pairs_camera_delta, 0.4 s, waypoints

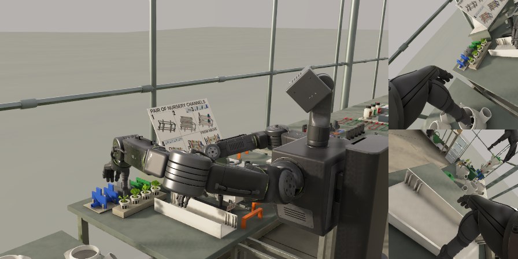R 5 281 1579, -2 97 24, -66 17 -73, 81, tips 13 -27 93, 18 105 94, 3 106 95, -11 106 91, -25 102 74. L -234 178 1290, -8 93 36, 47 35 -81, 81, tips 13 10 103, 18 -89 104, 3 -90 105, -11 -90 102, -24 -88 86. Base. Camera 1545, 2 -97 -24

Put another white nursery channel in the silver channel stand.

R: position x=-1 y=+24 z=+7 rotation rx=+0.1 ry=-0.1 rz=+0.4 thumb thumb_x=+0 thumb_y=+0 thumb_z=+0 index index_x=+0 index_y=-1 index_z=+0 middle middle_x=+0 middle_y=+0 middle_z=+0 ring ring_x=+0 ring_y=+0 ring_z=+0 little little_x=+0 little_y=+0 little_z=+0 | L: position x=+0 y=+0 z=+0 | base forward=+0 left=+0 turn_left=+0.0
